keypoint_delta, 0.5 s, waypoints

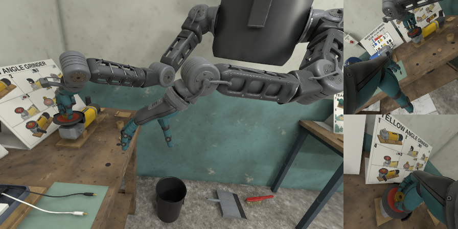R -368 297 546, -3 100 2, -74 -4 67, 27, tips 14 26 124, 24 68 125, 6 70 125, -10 43 56. L -37 263 364, 1 100 0, 100 0 4, 96, tips 15 12 123, 21 -106 124, 4 -106 125, -13 -107 122. Base. Camera 427, 4 43 90, 99 -10 0

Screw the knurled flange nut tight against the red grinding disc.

R499502500483499508516500499t507537484i497482494m499484494r500500500 L500500501500500500500500500 B500500500
